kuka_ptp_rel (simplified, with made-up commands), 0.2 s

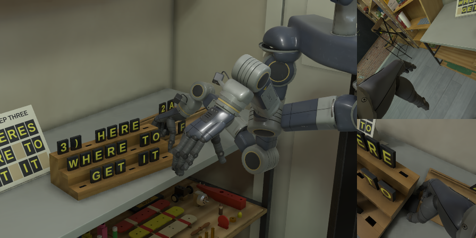R joints 35 10 32 109 16 -82 1, 334 -519 29, 29 17 -94, 51 -86 0, 44, tips 15 6 125, 15 87 125, 6 44 74, -10 40 66, -21 39 59. L joints -56 76 53 104 -60 -98 -32, 505 114 261, 0 0 -100, -100 0 0, 96, tips 15 12 123, 21 -106 124, 4 -106 125, -13 -107 122, -28 -104 102. Torso joints 562. Base. Camera 1078 1220 843, -40 -85 -36, -91 42 2

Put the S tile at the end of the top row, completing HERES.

R: PTP_REL {A1 -0.12, A2 -0.57, A3 -0.01, A4 -0.53, A5 0.24, A6 1.04, A7 -0.09}
R: GRIP(44.5)
